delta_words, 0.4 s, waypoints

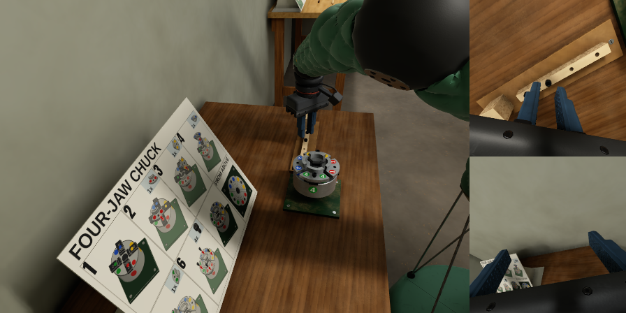R 176 108 997, -94 29 -15, -3 37 93, 110. L 163 536 789, 0 100 0, -87 0 -49, 22. Camera 1416, -5 61 79, 100 8 0

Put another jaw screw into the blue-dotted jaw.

R left 1 tipaway 0 L down 19 tipaway 0
